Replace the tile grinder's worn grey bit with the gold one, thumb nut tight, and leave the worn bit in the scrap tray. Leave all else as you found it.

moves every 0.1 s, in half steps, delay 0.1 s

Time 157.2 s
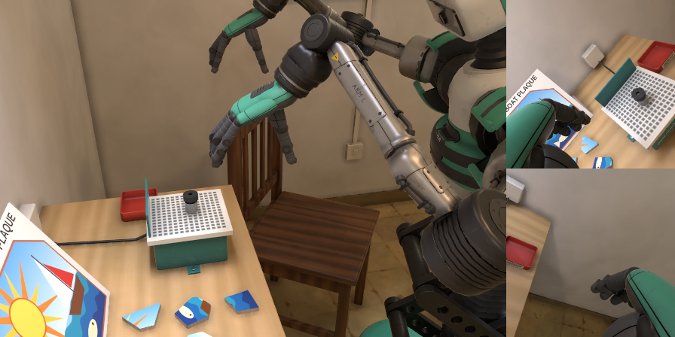C528 R494573515500600500400500510096t515488623i521606624m504606625r487607622l472604602e568565570 L503583419499600500600501491096t515512623i521394624m504394625r488393622l472396602e565578354

hold
E499510
E496535
E493565
E490588
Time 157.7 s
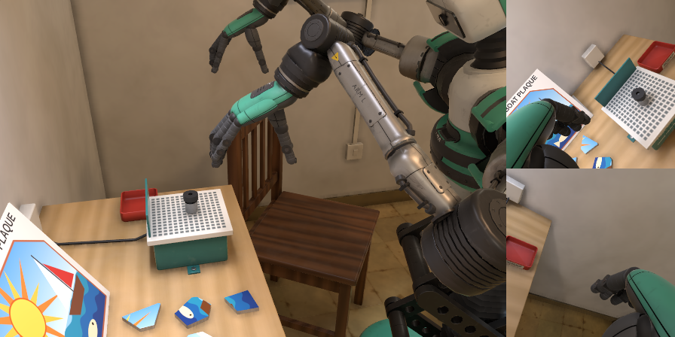C528 R494573515500600500400500510096t515488623i521606624m504606625r487607622l472604602e568565570 L503583419499600500600501491096t515512623i521394624m504394625r488393622l472396602e566578354

E490590
E492570
hold
hold
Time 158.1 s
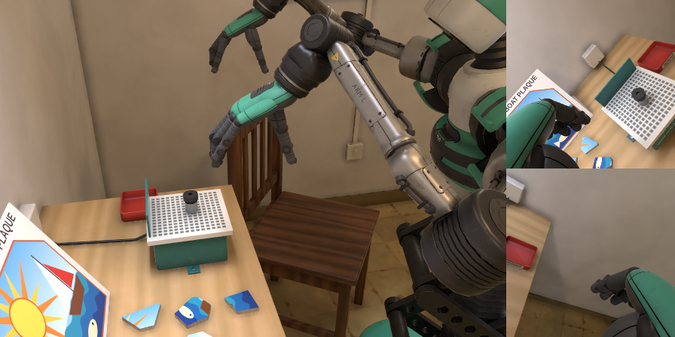C528 R494573515500600500400500510096t515488623i521606624m504606625r487607622l472604602e568565570 L503583419499600500600501491096t515512623i521394624m504394625r488393622l472396602e565578354

hold
hold
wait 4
B500500498
B500500497
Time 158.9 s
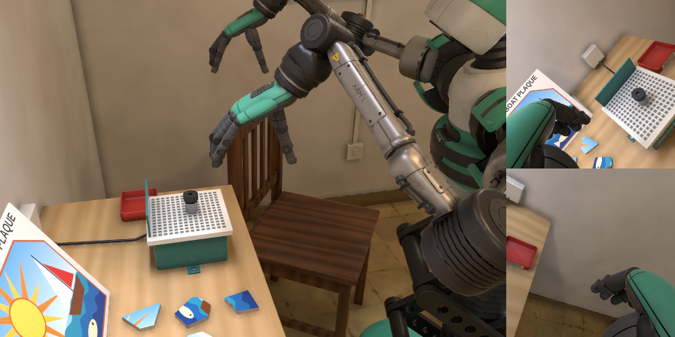C528 R494573515500600500400500510096t515488623i521606624m504606625r487607622l472604602e568565570 L503583419499600500600501491096t515512623i521394624m504394625r488393622l472396602e565578354

B500500495
B500500493
B500500491
B500500490
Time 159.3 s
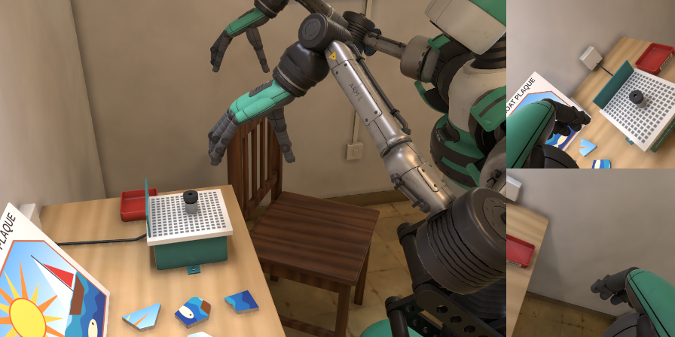C528 R495573518500600500401500511096t515488623i521606624m504606625r487607622l472604602e570565571 L503583421499600500599501489096t515512623i521394624m504394625r488393622l472396602e563578355

B500500489
B500500488
B500500486
B500500485
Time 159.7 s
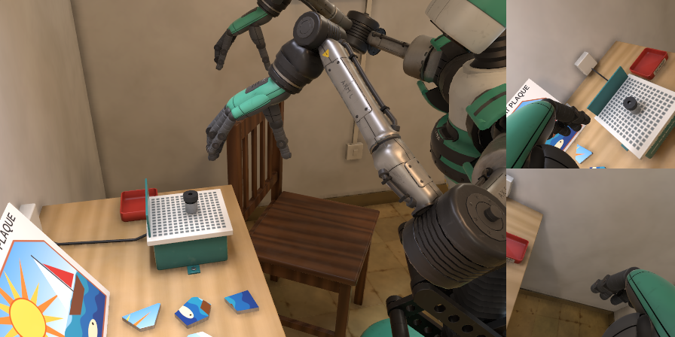C528 R497573522500600500401500515096t515488623i521606624m504606625r487607622l472604602e574565573 L501583426499600500599501485096t515512623i521394624m504394625r488393622l472396602e559578358

B500500484
B500500484
B500500483
B500500482
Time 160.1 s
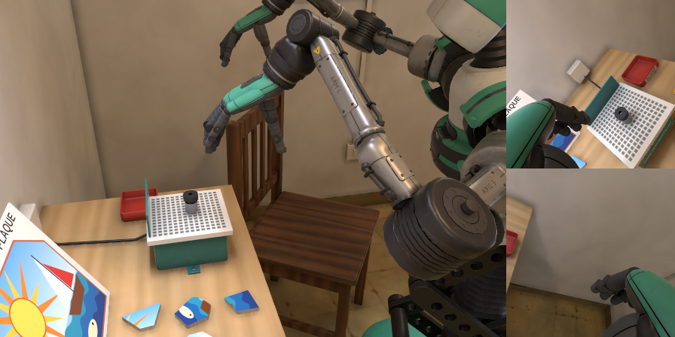C528 R499573529500600500402500519096t515488623i521606624m504606625r487607622l472604602e579565576 L499583432499600500598500481096t515512623i521394624m504394625r488393622l472396602e554578362

B500500482
B500500482
B500500482
B500500482
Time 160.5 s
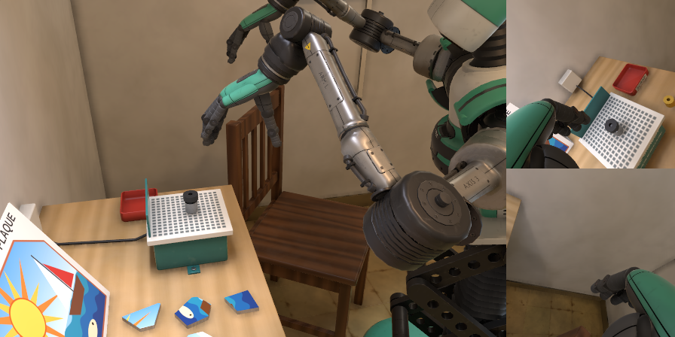C528 R503573536500600500403500525096t515488623i521606624m504606625r487607622l472604602e585565579 L498583440499600500597500475096t515512623i521394624m504394625r488393622l472396602e549578366

B500500483
B500500484
B500500485
B500500485
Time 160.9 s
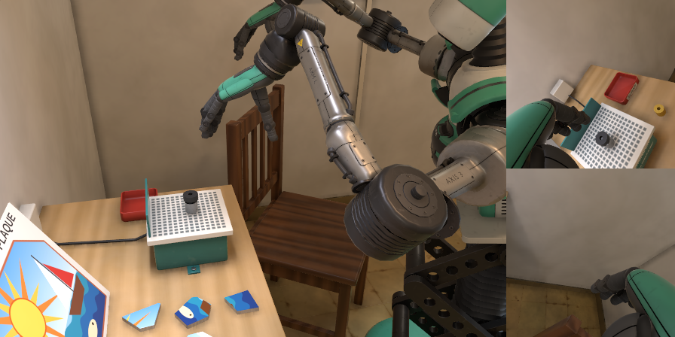C528 R507573542500600500404500529096t515488623i521606624m504606625r487607622l472604602e591565581 L497583446499600500596500471096t515512623i521394624m504394625r488393622l472396602e544578370

B500500486
B500500488
B500500489
B500500491
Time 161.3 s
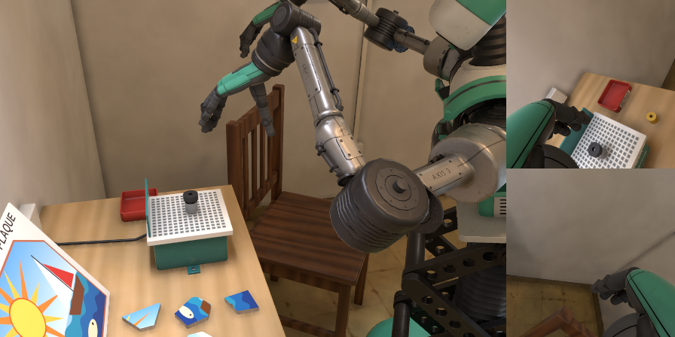C528 R510573547500600500406500533096t515488623i521606624m504606625r487607622l472604602e595565583 L496583452499600500594500467096t515512623i521394624m504394625r488393622l472396602e540578374

B500500492
B500500494
B500500495
hold
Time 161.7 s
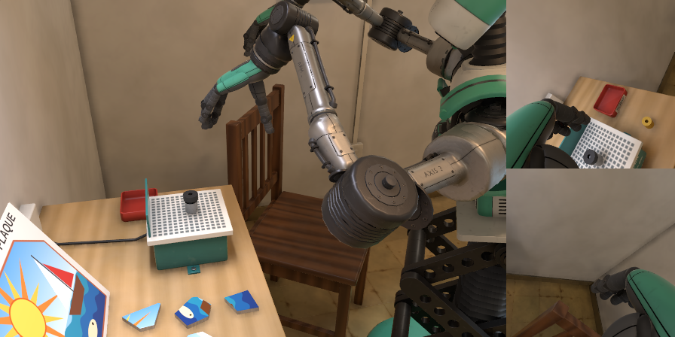C528 R512573550500600500406500535096t515488623i521606624m504606625r487607622l472604602e598565583 L496583455499600500594500465096t515512623i521394624m504394625r488393622l472396602e539578375

hold
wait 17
Lr500502501
Li501500500m501500500r500525500l501510505
Li502500500m502500500r501555484l504540505
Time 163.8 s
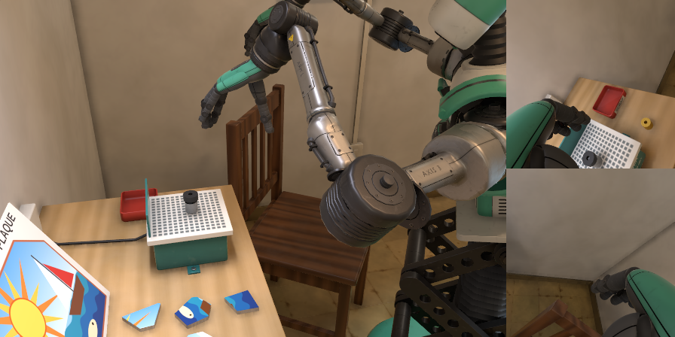C528 R512573550500600500407500535096t515488623i521606624m504606625r487607622l472604602e598565583 L496583455499600500594501465096t515512623i521394624m504394625r488395622l472396602e539578375

Li502500500r502559458l507562483
Lr502537446l506551456
Lr501512463l503523457
Lr501501485l500501476
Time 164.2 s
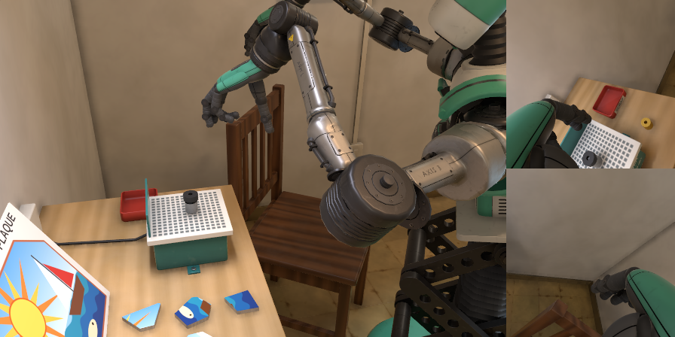C528 R512573550500600500407500535096t515488623i521606624m504606625r487607622l472604602e598565583 L496583455499600500594501465096t515512623i523394624m506394625r490460574l479462576e539578375

Lr500499497l500499492
L497500499500506500500t500497501i501506501m500503500r500500498l500500496
L490504495500524500500t500491501i501512501m500509500r500500499
L479510489499546498500t500489501i500514501m500512500
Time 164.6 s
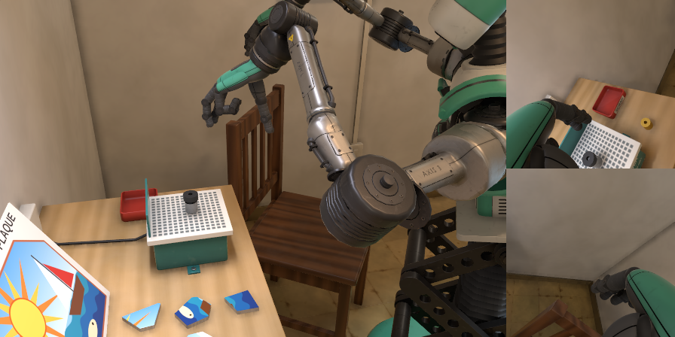C528 R512573550500600500407500535096t515488623i521606624m504606625r487607622l472604602e598565583 L495583455499600500592500461096t515511624i524399625m506396625r490460566l478461561e539579375

L468516484499566498500t500489500i500512500m500512500
L461520481502580499500t500488500i500511500m500512500
L450526476502590499500t500487500i500511500m500512500
L445532474503598501500t500486500i500510500m500512500
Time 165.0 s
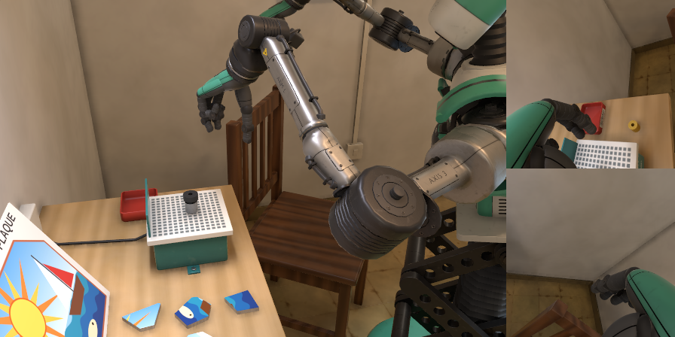C528 R512573550500600500407500535096t515488623i521606624m504606625r487607622l472604602e598565583 L488586451501600499561499421067t515495624i524415626m506412625r490460566l478461560e541582373

L444538476503602501500t500490500i500505500m500510500
L447542478501606502500t500497500i500503500m500505500
L454544481500606500500t500497500m500503500
L466542485500598500500t500495499i500505499m500503499r500500499l501500499
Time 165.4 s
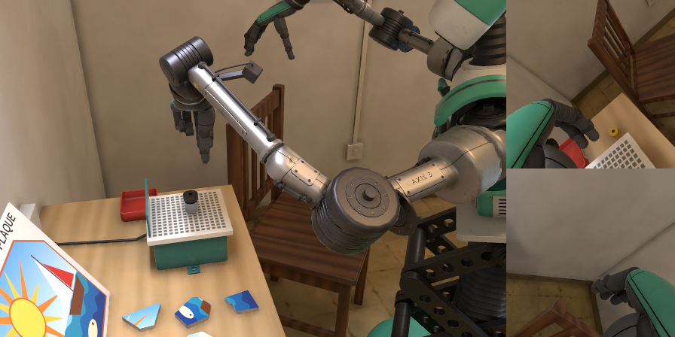C528 R512573550500600500407500536096t515488623i521606624m504606625r487607622l472604602e598565583 L477594446500600500490500400047t515485624i524423626m506423625r490460566l478461560e532585387

L479532491501578502500t501480496i499511498m500510497r500500497l501500497
R502498499 L489524493499560503500t500496500i500503500m500503500r500500499l501500500e477470558
L492522495496552501500t500505501i500496501m500497501r500500501l500500501e487454545
L493520494496546501500t499511502e491444538
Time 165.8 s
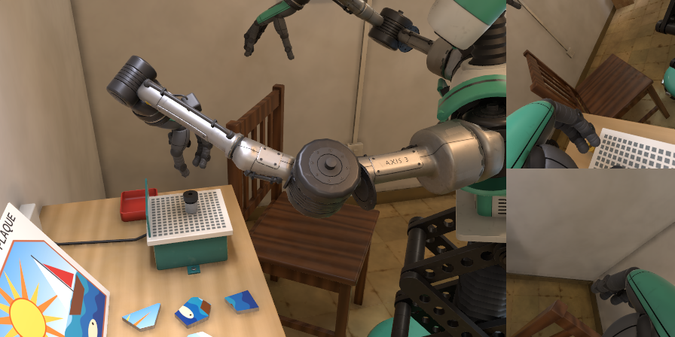C528 R512573550500600500407500535096t515488623i521606624m504606625r487607622l472604602e598565583 L472602445501600501440501420030t516474623i523429625m506428624r490460565l479461559e527579401

L496516495498540501500e494446534
L497514497501536502500e498452533
L497516499501532502500e497456537
L499514496498524501500e499472532
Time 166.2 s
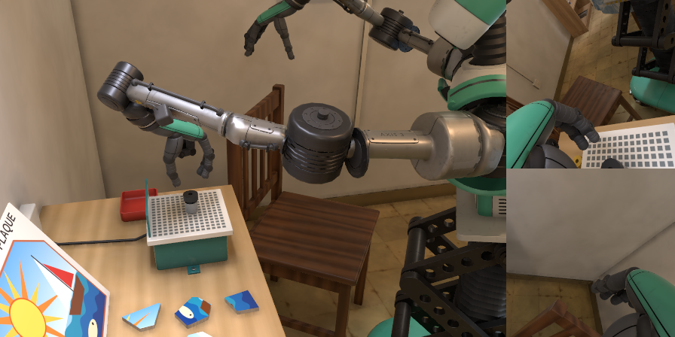C528 R512573550500600500407500536096t515488623i521606624m504606625r487607622l472604602e598565583 L471605444500600501419501441044t515483624i524424626m506424625r490460566l479461560e526568409

L500514496498514501500e497494516
L499510498e500498506
L500504500e502498499
hold
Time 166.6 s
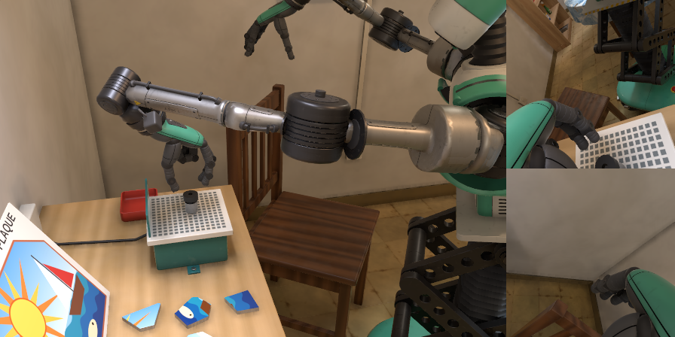C528 R512573550500600500407500535096t515488623i521606624m504606625r487607622l472604602e598565583 L471608444500600500414500449044t515483624i524424626m506424625r490460566l479461560e526567411

hold
L503516501500506500500t500496500i500503500m500502500
L503530503500512500500t500493500i500506500m500505500
L501534504500520500500e498508522
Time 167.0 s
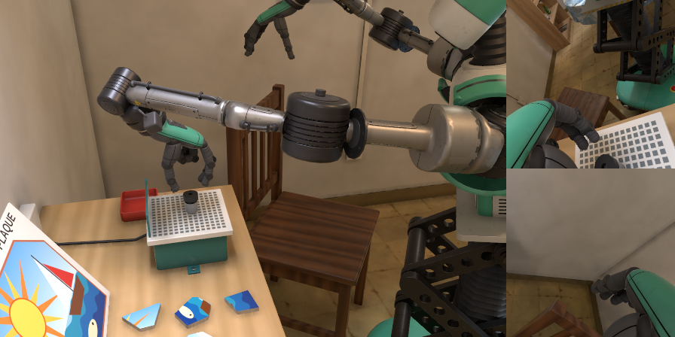C528 R512573550500600500407500535096t515488623i521606624m504606625r487607622l472604602e598565583 L471610444500600500413500451041t515481624i524426626m506425625r490460566l479461560e525568411

L501528502500524500500t500495500i500506500m500505500e498498533
L503518501500522500500t500496500i500506500m500505500e498490533
L502508499500516500500t500496500i500506500m500505500e500486528
Lt500501500i500506500m500505500
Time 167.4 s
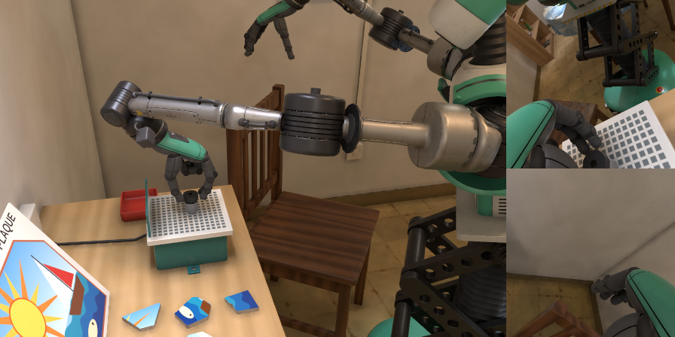C528 R512573550500600500407500535096t515488623i521606624m504606625r487607622l472604602e598565583 L472616444500600500406500465028t515476625i524434626m506432625r490460566l479461560e525567418

L500500500t500501500i500506500m500505500
L500500500500496500500i500506499m500505500
L500500500500486500500i500501499m500505500
L499502498498448501500t500492499i499505499m500502499l500500499e508498424
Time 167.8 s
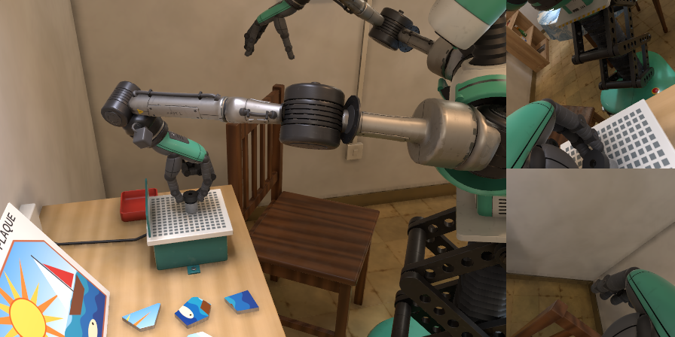C528 R512573550500600500407500535096t515488623i521606624m504606625r487607622l472604602e598565583 L472616445500600500406500465024t515477625i524438626m506437626r490460566l479461560e525566417

L499502498498406501500t501481495i498509497m500506497r500500498l500500498
L497498497501386502500t503471490i498514495m500511494r500500497l501500497
L499498496503382501500t504472490i497515494m499513494r500500497
L499498496501382502500m499514494r500500497l501499497
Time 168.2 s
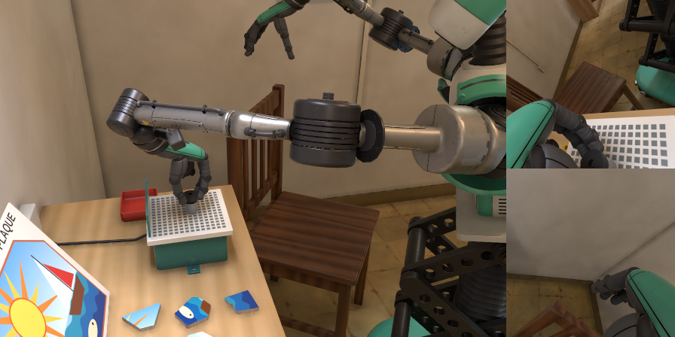C528 R512573550500600500406500535096t515488623i521606624m504606625r487607622l472604602e598565583 L471616445500600499447499415020t514472624i524439625m506436625r490460564l479461557e532564390

Re500500500 L499496496501384502500i497516494r500500497e564488392
L499496496501390504500r500500497l501499498
L499498496501398504500t503475491r500500497l500500498
L501496497503426503500e536490460
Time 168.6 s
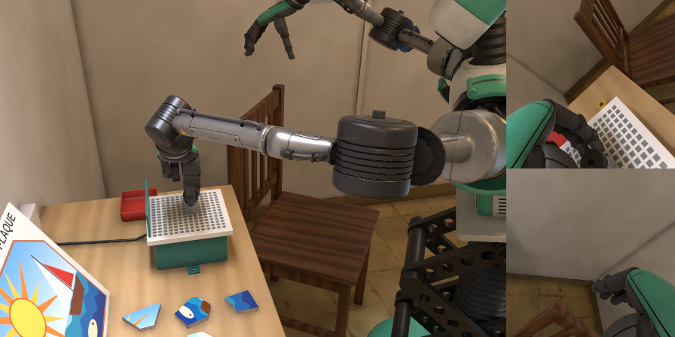C528 R512573550500600500407500536096t515488623i521606624m504606625r487607622l472604602e598565583 L471616445501600499526499403020t515472624i524439625m506436625r490460560l479460555e543562372

L501496497503466501500r500499497l500500498
hold
hold
Lt504476492i497515495l500499499
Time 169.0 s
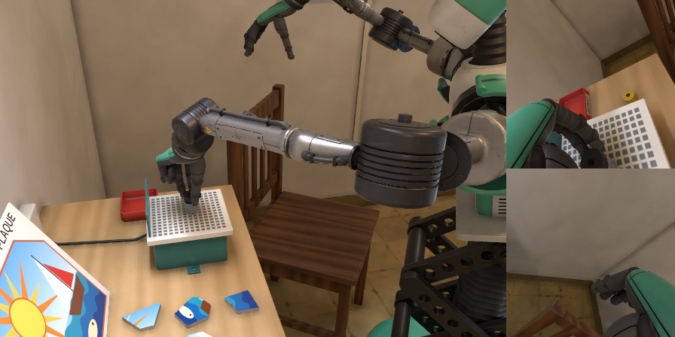C528 R512573550500600500406500535096t515488623i521606624m504606625r487607622l472604602e598565583 L471616445500600500548500412020t515472624i524439625m506436625r490459557l479460552e545561370

L498496501t502488497i498507498m500507497
L496498506t500501500i500499500m500501500l500500501
L490498514m500499500l500501501e489506511
L488500524t500500499i500498500m500497500
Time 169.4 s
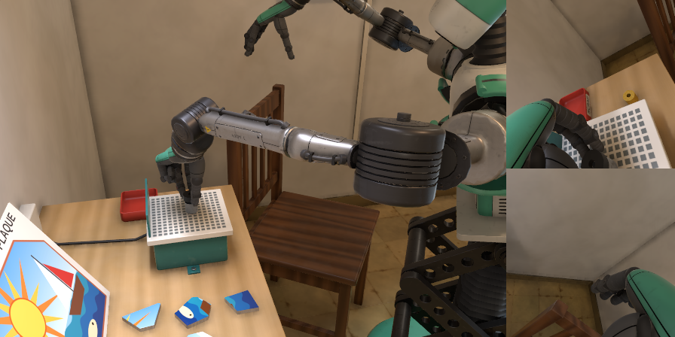C528 R512573550499600500406500535096t515488623i521606624m504606625r487607622l472604602e598565583 L471616446500600500548500412025t515478625i524438625m506436625r490459557l478460552e544561371

L497502527t500498499i500497500m500496500
L506500528t500495499i500496500m500496500
L505500530t501496499i500489500m500492500r500502503l501500502
L499498532t503493499r500501506l500500503
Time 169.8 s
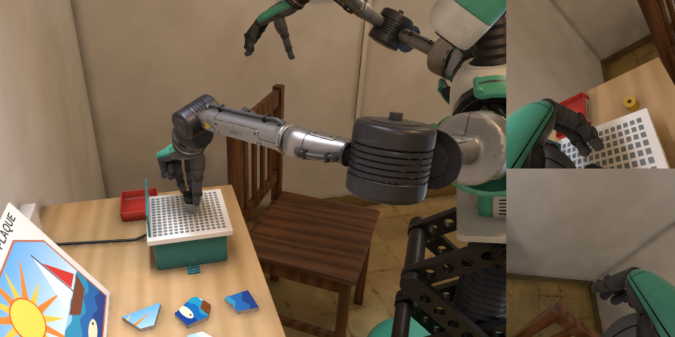C528 R512573550499600500406500535096t515488623i521606624m504606625r487607622l472604602e598566583 L471616450501600500548499412043t514490625i524433626m506430625r490460558l478460553e542561373

L488500530501500502500t502489499
L478498521t500487499l500500502
L471498509t496487499r500500502
L471500496t494492499r500500502l500500502
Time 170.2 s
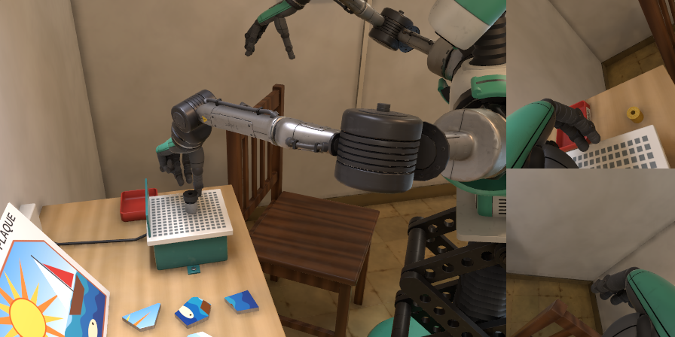C528 R512573551500600500407500536096t515488623i521606624m504606625r487607622l472604602e598566583 L468615455500600500548500412038t520479624i524426626m506426625r490460563l478460556e539560378

L475502486t493497500r500500502
L483502477500500500500t493501500r500500502l500500502
L493502471t494505501
L504502471t495508501l501501502
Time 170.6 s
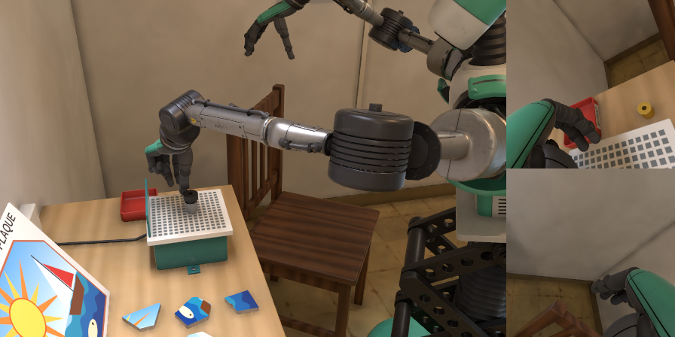C528 R512573550500600500407500536096t515488623i521606624m504606625r487607622l472604602e598566583 L464615452500600500548500412030t513471623i524426626m506426625r490460566l478460558e539561378

L513502473t498511502
L523502481t501514502
L529502491t504514502e516496481
L532500505t508512501
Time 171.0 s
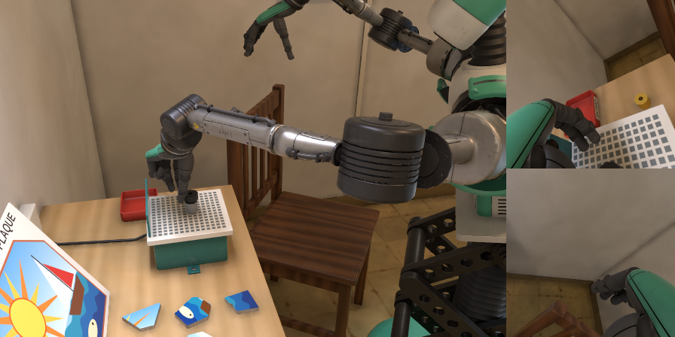C528 R512573550500600500406500535096t515488623i521606624m504606625r487607622l472604602e598565583 L467616448500600500548500412041t506482624i524426626m506426625r490460566l479461560e542562374

L527498515t510506501
L520500525t511501501
L506498528t509496500
L495498527t507492500
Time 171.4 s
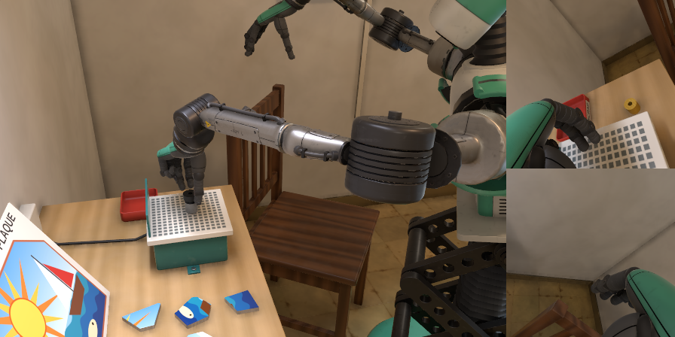C528 R512573550500600500406500535096t515488623i521606624m504606625r487607622l472604602e598565583 L471616452500600500548500412051t517492625i524426626m506426625r490460566l479461560e542561374

L485498523t502490500
L478500515t499490500
L474500504t496490499
L473500491t493492499
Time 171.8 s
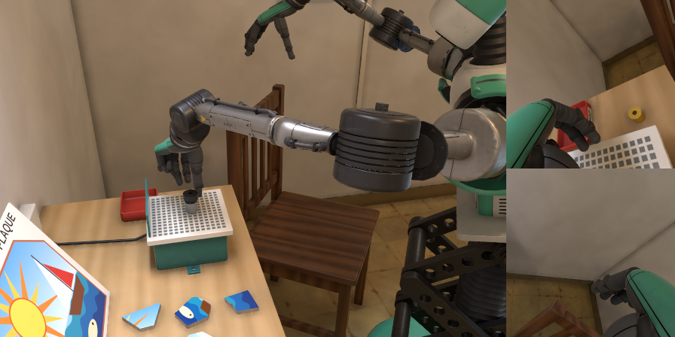C528 R512573550499600500407500536096t515488623i521606624m504606625r487607622l472604602e598565583 L467615455500600500548500412041t524481624i524426626m506426625r490460566l479461560e539560378

L477502479t491496499
L485502472t490501500
L496502467t490505501
R501498497 L509504469t492509501
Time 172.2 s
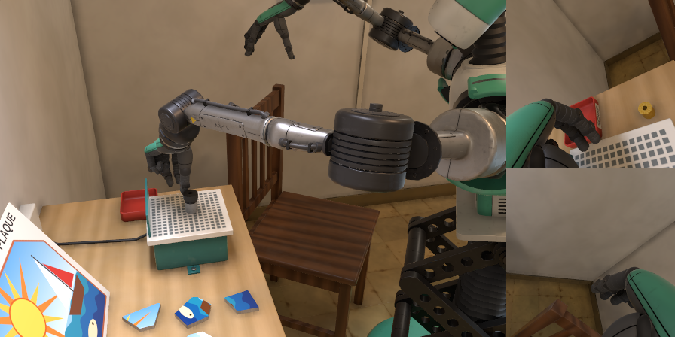C528 R512573551500600500407500536096t515488623i521606624m504606625r487607622l472604602e598565583 L464615452500600500548500412029t515470622i524426626m506426625r490460566l479461560e539561378

L520504475t496513502
L528502485t501515502e517498478
L531502497t505514502
L530500510t509510502
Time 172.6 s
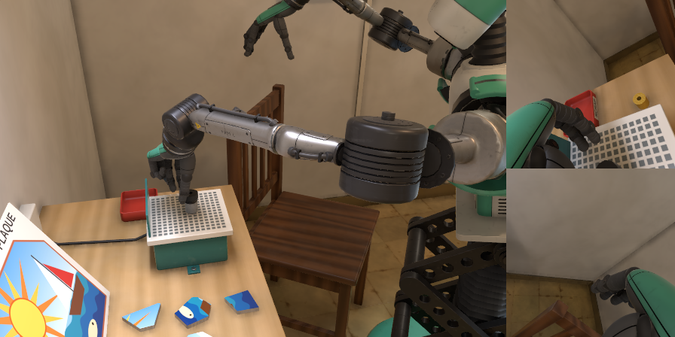C528 R512573550500600500406500535096t515488623i521606624m504606625r487607622l472604602e598565583 L468615448500600500548500412043t506484624i524426626m506426625r490460566l479461560e542561373

L522500519t511504501
L512498527t510499501
L501498530t508494500
L491500527t505491500
